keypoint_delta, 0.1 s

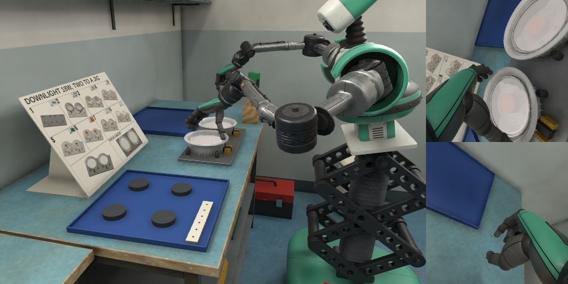R 55 327 1536, -1 100 1, -91 -1 41, 18, tips 15 23 124, 15 70 126, 6 44 75, -10 40 66, -21 39 59. L -21 377 1052, -24 94 -24, 72 1 -69, 96, tips 14 28 114, 21 -121 114, 4 -121 116, -13 -121 113, -28 -116 94. Base. Camera 1229, 0 36 93, 100 0 0

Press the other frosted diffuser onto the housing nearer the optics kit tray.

R500500500495500502504500498t500500500i500500500m500500500r500500500l500500500 L500499500t502500500i500499500m500500500r500499499l500498498 B500500500
